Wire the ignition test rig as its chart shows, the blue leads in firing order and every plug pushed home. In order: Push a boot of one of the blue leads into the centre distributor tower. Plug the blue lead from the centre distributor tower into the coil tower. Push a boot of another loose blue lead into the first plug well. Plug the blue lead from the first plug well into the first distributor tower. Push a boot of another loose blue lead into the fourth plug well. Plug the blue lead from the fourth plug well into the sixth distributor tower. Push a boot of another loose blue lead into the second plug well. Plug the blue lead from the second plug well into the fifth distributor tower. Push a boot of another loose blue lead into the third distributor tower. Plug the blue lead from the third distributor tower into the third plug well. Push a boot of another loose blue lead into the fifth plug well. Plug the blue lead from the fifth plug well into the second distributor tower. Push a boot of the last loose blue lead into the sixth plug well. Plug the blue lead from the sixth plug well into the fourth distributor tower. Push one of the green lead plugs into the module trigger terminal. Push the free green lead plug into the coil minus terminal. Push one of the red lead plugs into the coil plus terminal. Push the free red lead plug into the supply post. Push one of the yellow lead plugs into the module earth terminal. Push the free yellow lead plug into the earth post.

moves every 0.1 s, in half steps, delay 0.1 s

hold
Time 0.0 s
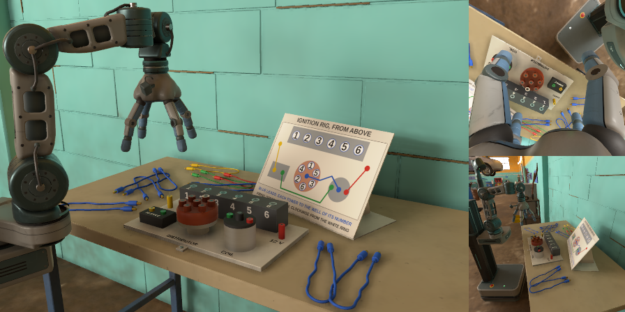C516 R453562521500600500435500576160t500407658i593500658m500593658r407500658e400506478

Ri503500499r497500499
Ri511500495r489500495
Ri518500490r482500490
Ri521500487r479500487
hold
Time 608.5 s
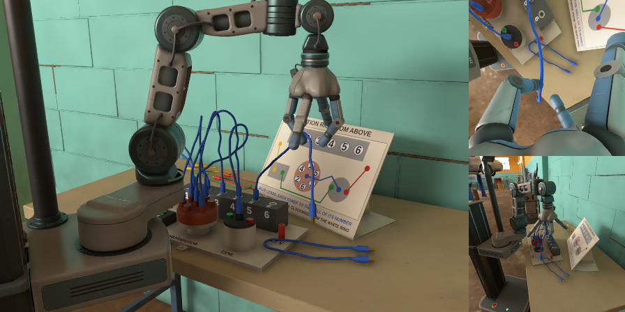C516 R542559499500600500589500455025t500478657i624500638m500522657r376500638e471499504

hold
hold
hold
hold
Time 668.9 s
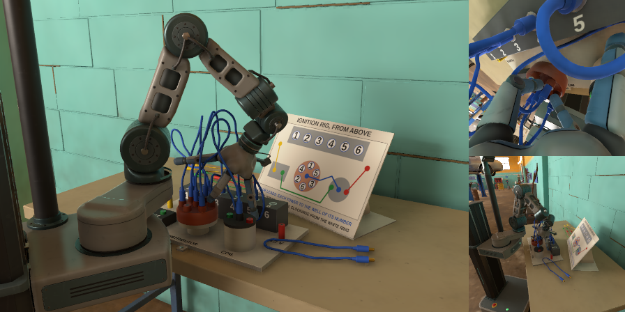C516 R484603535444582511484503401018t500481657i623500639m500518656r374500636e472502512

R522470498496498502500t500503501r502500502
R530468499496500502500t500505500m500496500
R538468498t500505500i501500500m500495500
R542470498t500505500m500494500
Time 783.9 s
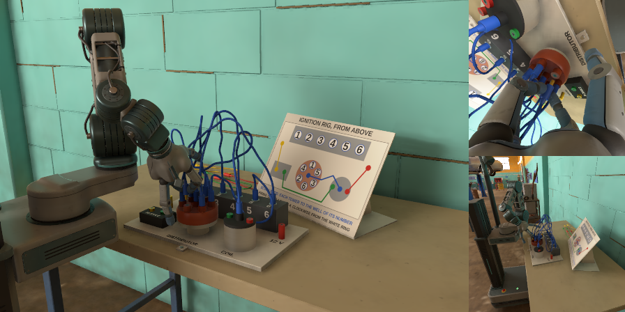C516 R466597528525579556409500541009t500486655i598500655m500514657r402500656e422498530

R502522502
R500518500500500502500
R498514498493498505500
R499508494487500505500
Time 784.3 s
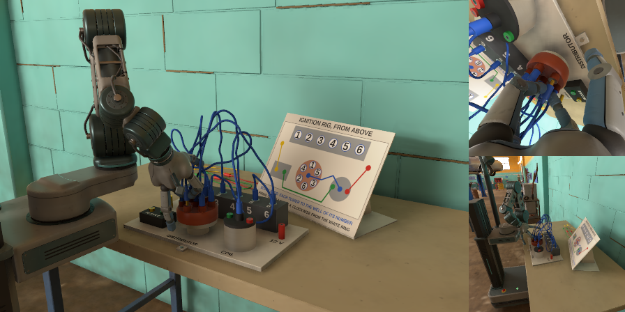C516 R466601528523580556409499540009t500486655i598500655m500514657r402500656e423498527

R499506494488502503500
hold
R500506496498500502500
R500504496
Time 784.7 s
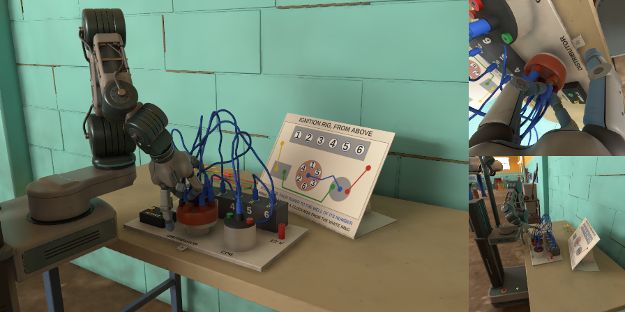C516 R466602528522582552409499540009t500486655i598500655m500514657r402500656e422498530

hold
hold
R501506494t500518490m500469479
R501514494t500519489m500468477
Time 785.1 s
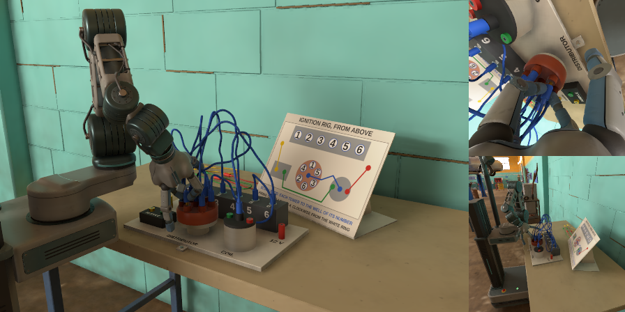C516 R466602528522582552408499540009t500486655i598500655m500514657r402500656e422498530

R501518494m500467476
R501518494t500520488
R500522496
R500524496
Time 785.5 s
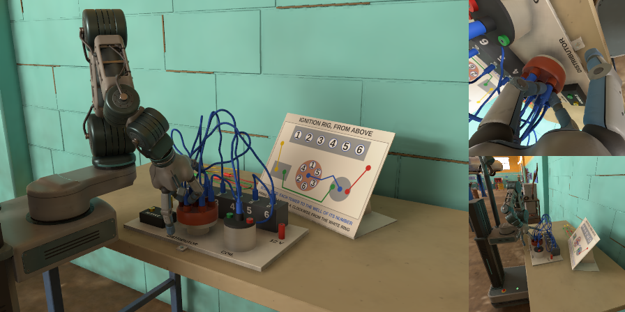C516 R466604528522582552408499540009t500486655i598500655m500514657r402500656e423498528

hold
hold
R500508496
R500500496m500469478
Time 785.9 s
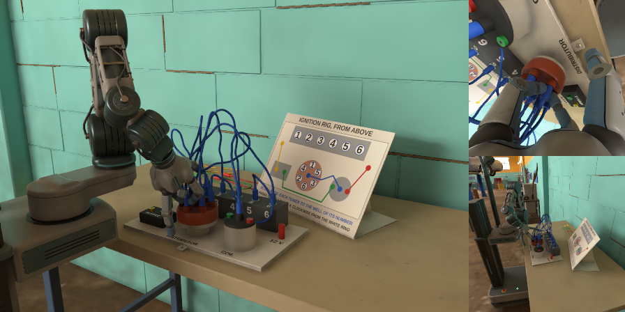C516 R466605528522582552408499540008t500486655i598500655m500514656r402500656e424498527

R498500496t500514493i507500497m500476485r493500496
Rt500503498i514500492m500493495r485500491
Rt500494502i520500488m500505501r481500488
Rt500493502i515500490m500507501r480500486
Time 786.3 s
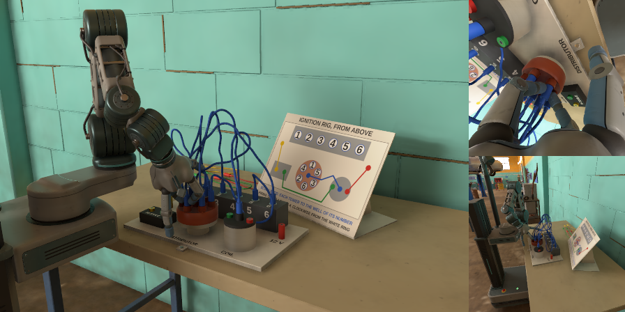C516 R466605527522583552409499541012t500484656i609500649m500515656r391500649e423498528

Rt500493502i513500490m500507501r481500485
R500498498t500497501i509500492r485500487
R497492490m500501500r489500489
R492486479t500501500
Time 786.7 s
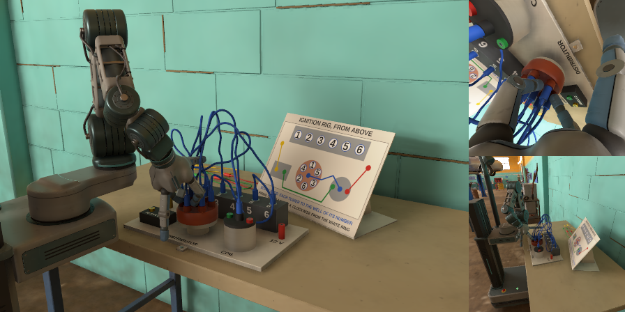C516 R466604526522583552409499541024t500478658i623500639m500522657r372500634e423498528

R487482470
R483480466498500498500r499500499
R481476456r501500501e492502495
R475474447498496500500r502500502e495502489
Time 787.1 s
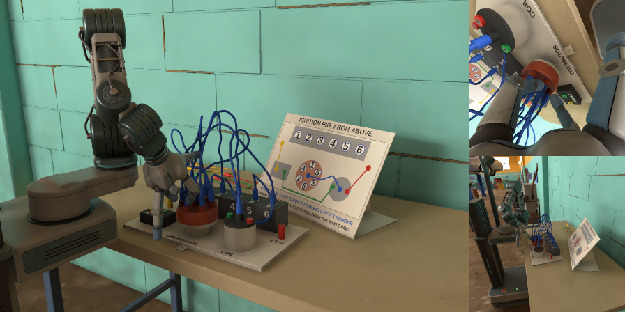C516 R462600518523583550409501541023t500479658i624500638m500521657r371500634e422498528

R472472441496492502500r502500502e503500486
R472470439494490503500e513496491
R472468437487488505500r499500499e516494502
R474468437481484506500r498500498e515496514
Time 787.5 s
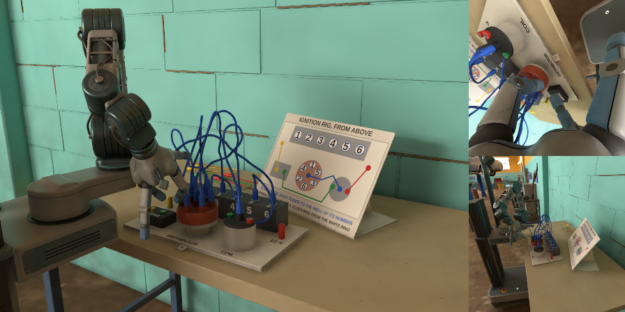C516 R456594506518587545406501535023t500479658i624500638m500521657r378500639e424497528

R479474448481482506500e510498517
R484480462485484506500r495500496e505498513
R490488479494490503500r494500494
hold
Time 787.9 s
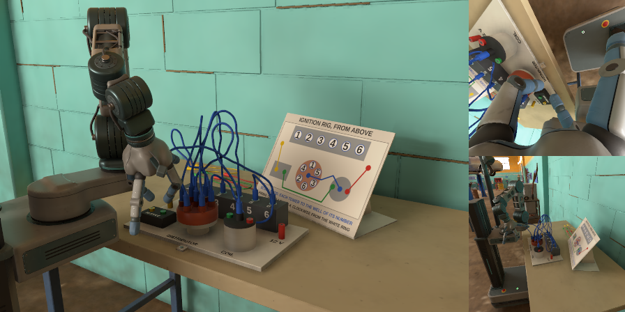C516 R453591497509593534403500526023t500479658i624500638m500521657r379500641e424497532

R496496498r493500493
hold
Rr493500493
hold
